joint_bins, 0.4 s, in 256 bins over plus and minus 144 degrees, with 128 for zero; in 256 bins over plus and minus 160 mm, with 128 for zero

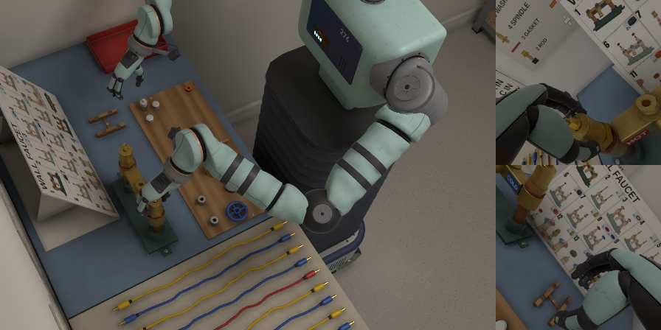R joints 63 74 -80 115 57 -55 81, 475 -251 146, 1 0 -100, 98 19 1, 45, tips 12 10 104, 21 68 105, 5 68 105. L joints 56 27 -47 89 58 -105 97, 563 84 174, 0 -1 -100, -99 -15 0, 34, tips 13 -16 104, 20 -63 105, 6 -62 105. Torso joints 343. Base. Camera 813 695 1458, -32 -40 -86, -86 50 9

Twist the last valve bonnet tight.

128 128 128 128 128 128 128 142 128 128 128 128 128 128 128 128 128 129 117 134 118 129 104 159 79 127 124 127 128 132 127 128 132 127 128 128 128 128
